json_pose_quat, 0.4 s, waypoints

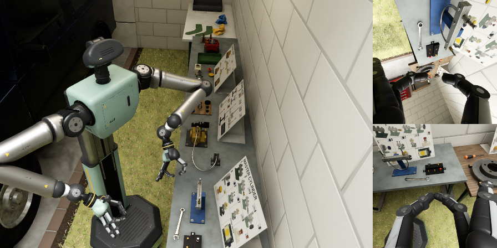R 397 -299 243, 72 37 -58, 46 -89 0, 0, tips 0 -10 144, 23 93 137, 0 4 146, -23 91 138. L 459 27 238, 63 -37 -69, 76 47 44, 25, tips 0 22 129, 23 -102 129, 0 -21 130, -23 -101 131. Base. Camera 997 -732 1398, -41 63 -65, 82 57 3
{"right": {"position": [0.397, -0.299, 0.243], "rotation": [0.108, -0.863, -0.210, -0.446], "gripper": 0.000, "thumb": [0.000, -0.010, 0.144], "index": [0.023, 0.093, 0.137], "middle": [0.000, 0.004, 0.146], "ring": [-0.023, 0.091, 0.138]}, "left": {"position": [0.459, 0.027, 0.238], "rotation": [0.394, 0.512, 0.763, 0.023], "gripper": 0.025, "thumb": [0.000, 0.022, 0.129], "index": [0.023, -0.102, 0.129], "middle": [0.000, -0.021, 0.130], "ring": [-0.023, -0.101, 0.131]}, "base": [0.000, 0.000, 0.000]}

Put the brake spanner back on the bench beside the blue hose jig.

{"done": true}
